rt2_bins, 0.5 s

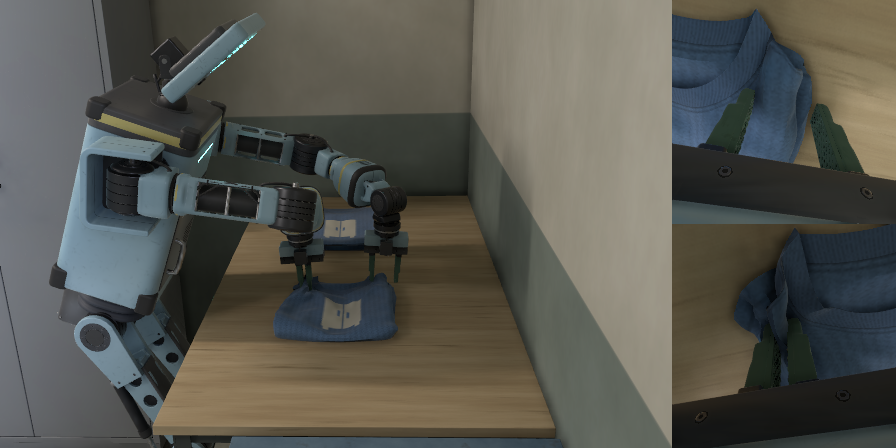R 367 62 24, 7 -1 -100, 100 -2 7, 8. L 571 72 42, -6 -1 -100, 100 -1 -6, 52. Base. Camera 532 -1680 831, -4 94 -34, 100 4 -3

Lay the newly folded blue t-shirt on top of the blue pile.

0 128 128 128 128 128 128 247 121 103 129 128 128 128 121 128 128 128
